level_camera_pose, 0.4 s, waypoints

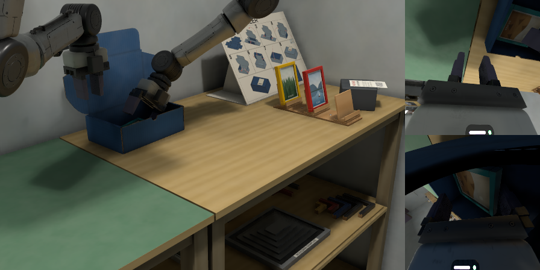R -187 437 1245, -44 75 -50, 50 67 55, 94. L -282 309 1079, 1 100 0, 67 -1 74, 32. Base. Camera 488, -1 37 93, 100 2 0
R453609561456575450550567555094 L429577520501600500567499574032 B500500500

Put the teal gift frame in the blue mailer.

R454610562465585460557553563094
